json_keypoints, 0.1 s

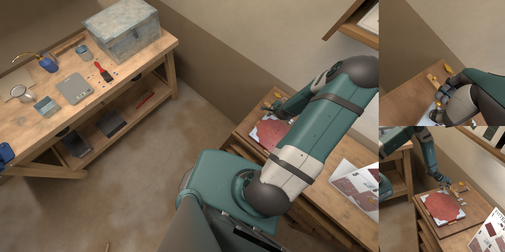R 571 -86 70, 0 0 -100, 98 -20 0, 21, tips 15 29 124, 24 65 125, 6 65 125. Camera -9 196 907, 33 15 -93, 41 -91 0
{"arm": {"points": [571.4, -86.5, 189.8, 551.0, -82.4, 69.9, 591.4, -90.5, 69.8], "thumb": [15.2, 28.7, 124.4], "index": [23.5, 65.0, 125.2], "middle": [6.5, 64.8, 125.2]}}

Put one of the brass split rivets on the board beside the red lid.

{"arm": {"points": [571.4, -86.3, 190.0, 555.6, -83.3, 70.0, 586.9, -89.6, 70.0], "thumb": [15.2, 33.7, 124.4], "index": [23.5, 61.0, 125.2], "middle": [6.5, 59.8, 125.2]}}
